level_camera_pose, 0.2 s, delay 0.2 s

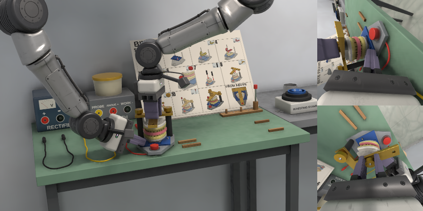R -39 384 1339, 0 100 0, -26 0 -97, 23. L -85 455 1312, 77 48 43, -41 88 -24, 0. Base. Camera 1337, -2 26 96, 100 6 0
R490596585500600500474500403023 L479614578577548543459588476000 B500500500

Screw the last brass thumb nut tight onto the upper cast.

R491596585500600500451500413013 L479615578576549543458587475000
